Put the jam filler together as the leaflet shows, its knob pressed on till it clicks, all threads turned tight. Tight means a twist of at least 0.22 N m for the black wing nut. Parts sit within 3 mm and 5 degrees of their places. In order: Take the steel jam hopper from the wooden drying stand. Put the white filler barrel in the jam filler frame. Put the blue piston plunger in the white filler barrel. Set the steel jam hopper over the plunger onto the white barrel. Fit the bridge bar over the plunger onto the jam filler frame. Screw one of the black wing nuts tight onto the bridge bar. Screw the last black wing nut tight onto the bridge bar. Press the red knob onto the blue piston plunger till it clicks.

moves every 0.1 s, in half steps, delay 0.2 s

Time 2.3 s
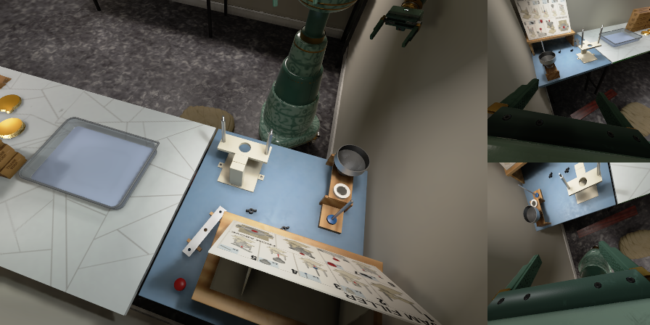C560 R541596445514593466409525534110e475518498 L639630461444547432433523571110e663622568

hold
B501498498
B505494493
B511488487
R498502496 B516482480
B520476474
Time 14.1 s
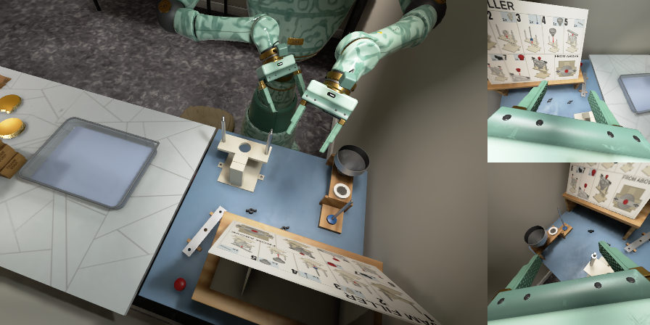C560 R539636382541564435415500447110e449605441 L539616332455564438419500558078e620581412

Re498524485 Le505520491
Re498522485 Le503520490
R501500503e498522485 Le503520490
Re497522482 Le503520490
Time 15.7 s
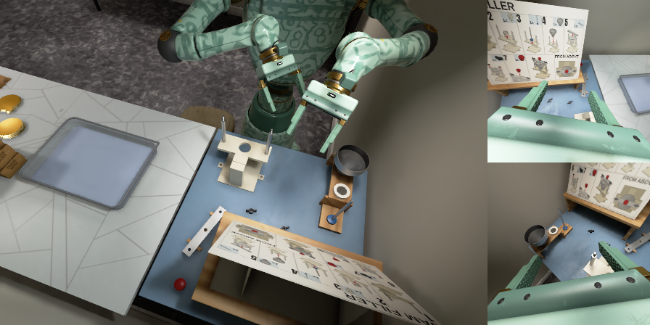C560 R539636382541564435415500447110e448621427 L539616332455564438419500558078e623596405

hold
hold
hold
R524510498495494497460
R550520495491486492460
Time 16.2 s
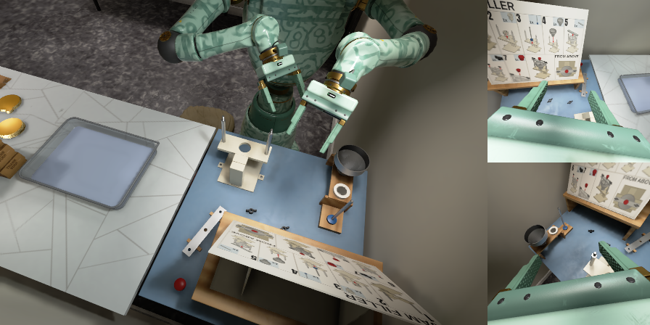C560 R539636382541564435415500447110e448621426 L539616332455564438419500558078e622597405

R575530491487478487460
R591536489484472484460
R599538490482470483464
R601538491481470481500
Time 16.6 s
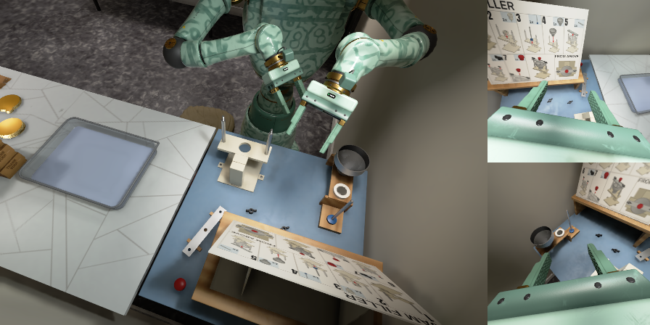C560 R550641380552557436422501437053e454630426 L539616332455564438419500558078e623597405

R600536492481468481500e547552500
R600536492484470484500e553544497
R598538491492484493500
R601540491504500505500
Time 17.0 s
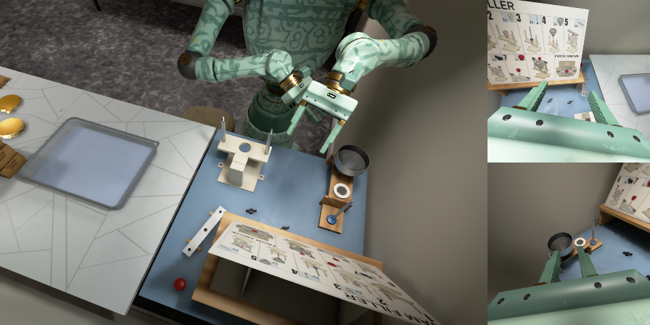C560 R568648379569543442436501423032e462638426 L539616332455564438419500558078e623597405

R603546492514514515500
R602546489518520520500
R598544491519522523500e642500492
R592540494517522522500e639492502
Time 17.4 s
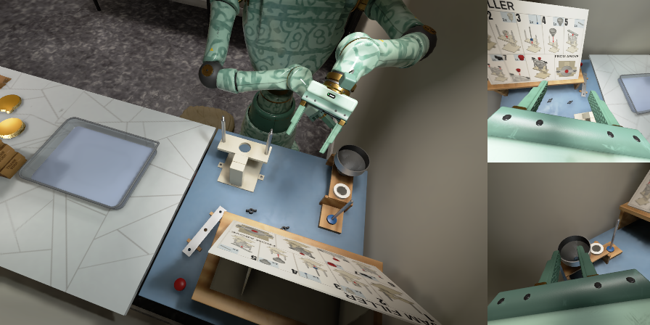C560 R592658376568548445437501423032e489643421 L539616332455564438419500558078e623597405

R574530498515518518500e611486506
R549518499511512513500
R523508500
hold
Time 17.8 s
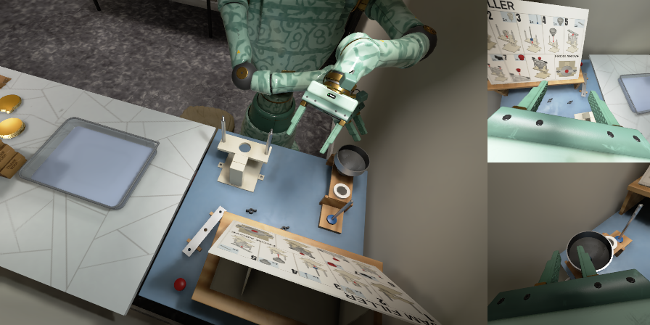C560 R609666374553563443427500432032e512641422 L539616332455564438419500558078e623597405

hold
hold
hold
R507524492
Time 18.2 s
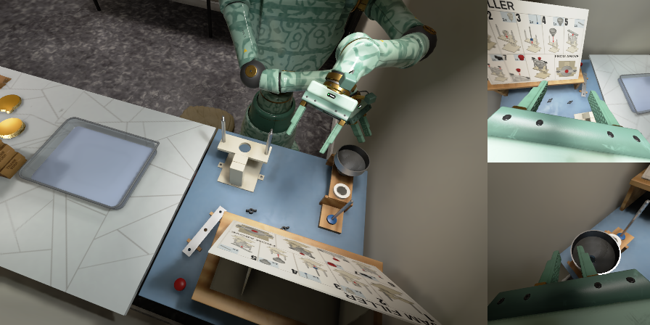C560 R610666374551564443426500433032e513641422 L539616332455564438419500559078e623597405

R511548486
R513562482
R513560482
R511550486
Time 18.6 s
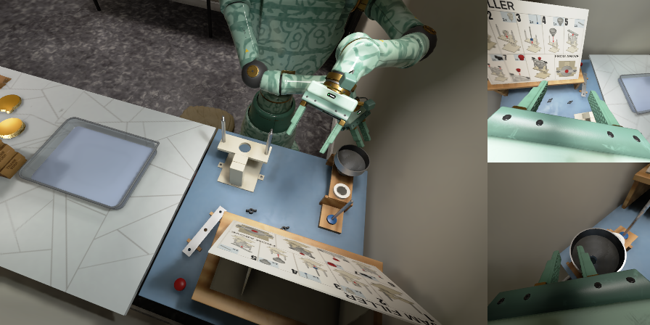C560 R612673372551564443426500433032e515641423 L539616332455564438419500558078e623597405

R510534492501500498500
R504516498
R500504500
hold
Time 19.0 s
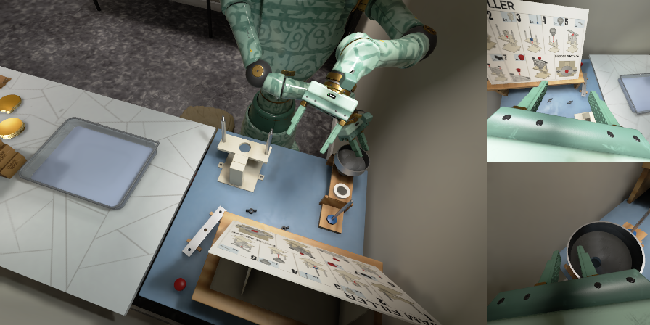C560 R614682370552564444426501433032e518642425 L539616332455564438419500558078e623597405

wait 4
R501498503
hold
hold
hold
R500500500500500500468
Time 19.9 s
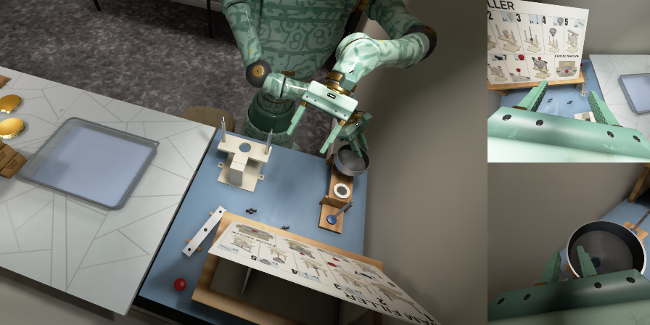C560 R614682370552564444426501433032e518642425 L539616332455564438419500559078e623597405

hold
hold
hold
R499492502
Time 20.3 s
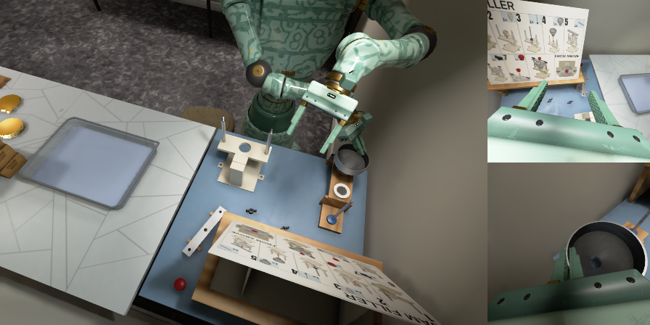C560 R614683370552564444426501433005e519642425 L539616332455564438419500558078e623597405

R499482502
R499466502
R499452502499500502500
R496430502499502502500
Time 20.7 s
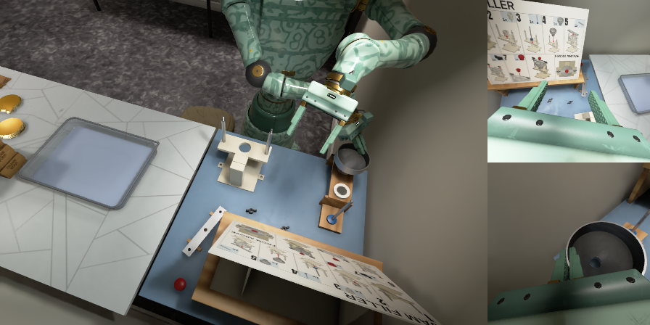C560 R614681370552564444426501433005e518642424 L539616332455564438419500559078e623597405

R487408502
R471396499497504501500
R451398496497506501500e466482479
R433410495498506499500
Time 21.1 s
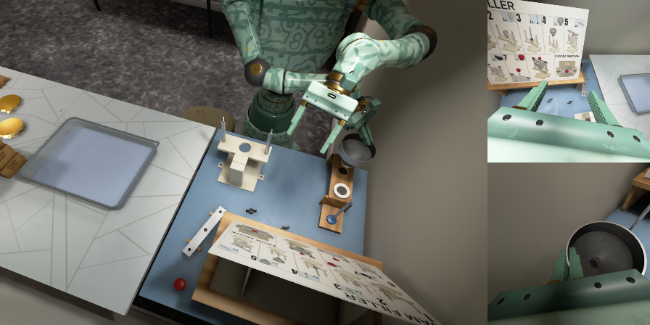C560 R612665370551565443425500434005e517638421 L539616332455564438419500559078e623597405

R415426494500506500500
R400440491499506502500
R394454490499506502500
R390468490500506500500
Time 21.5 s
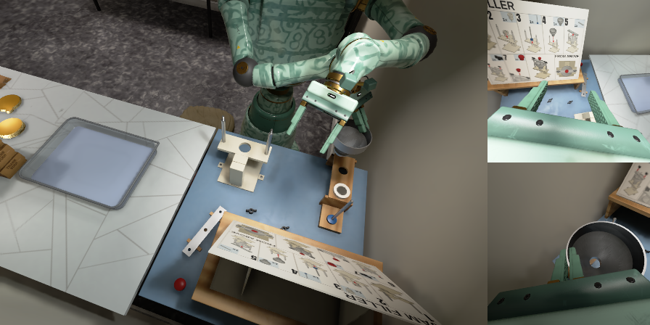C560 R598648368548565441422501438005e507635417 L539616332455564438419500559078e623597405

R388476489500506500500e409506504
R385482489499506502500e408508513
R383486488499506502500
R382486490
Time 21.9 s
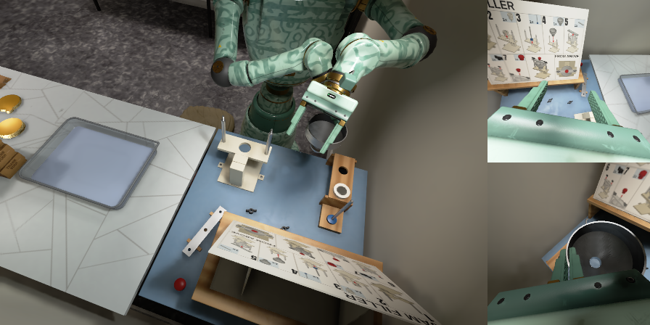C560 R575642366546564439419501441005e489635416 L539616332455564438419500559078e623597405

R384488491500506500500
R385488489
R385486489499506502500
R384486491499506502500e414490542
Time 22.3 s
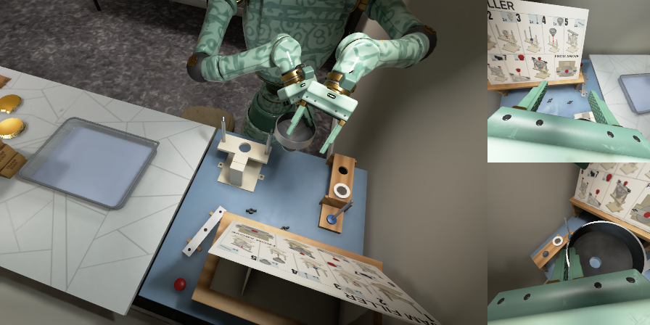C560 R548639364543564437417501444005e465634422 L539616332455564438419500559078e623597405

R384486491499506502500
R384488491500506500500
R385486489
R386486492500504500500
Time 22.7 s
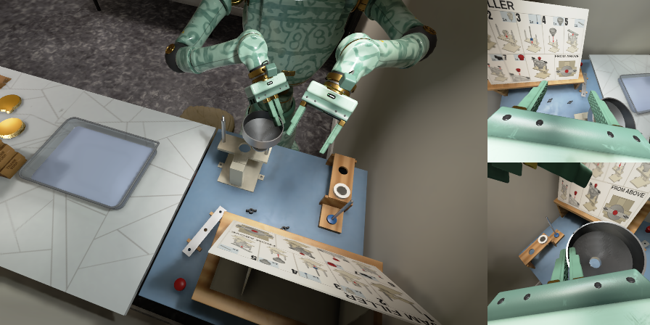C560 R527637362541564435415500447005e451632428 L539616332455564438419500559078e623597405

R386486492499506502500
R387486490499506502500
R387486490500506500500
R389486491500506500500
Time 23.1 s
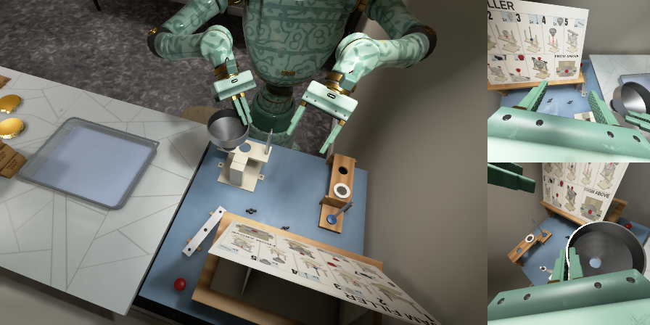C560 R503634360538565434413500450005e436627440 L539616332455564438419500559078e623597405

R392486494499506502500
R408488494
R430490496499504502500
R460494497
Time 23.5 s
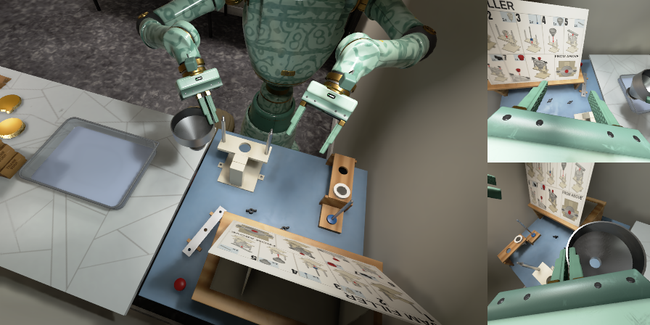C560 R480632357536565433412500453005e427621451 L539616332455564438419500559078e623597405

R484496500
hold
hold
hold
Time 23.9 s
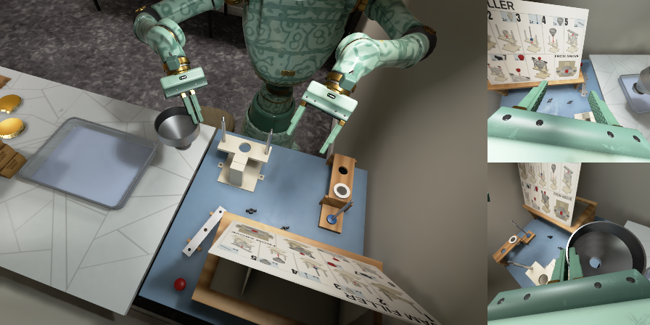C560 R473631357535565432411500455005e424619455 L539616332455564438419500558078e623597405

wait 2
L501504503
L503516502500498500500
L508536502502494501500e500538500
Re502508501 L513554501502492501500e503560502
L518570501503488502500e505578508
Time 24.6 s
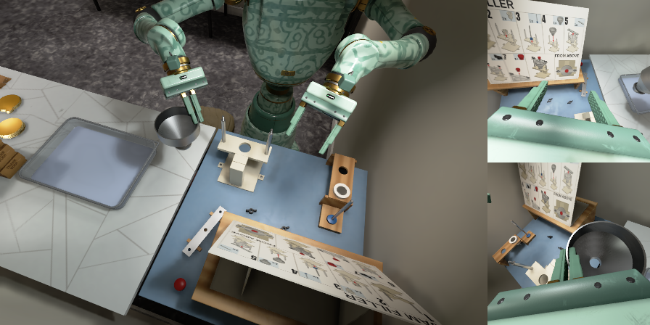C560 R473631357535565432411500455005e424619455 L539618332456564437418500558078e623600405

L527580502502484504500e507588511
L537590504502478504500e508600521
L551598505500474504500e511610532
R499496502497500501500 L564602506500468504500e511614544
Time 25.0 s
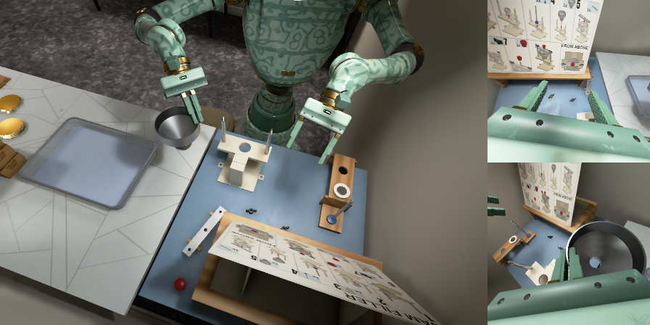C560 R473631357535565432411500455005e425620455 L543631332460565435414497551078e624613406

L581604509501462503500e512614554
L592602513502458501500e511610563
R501498503 L602598521500456500500e511602572
L607590527499456497500e510590576
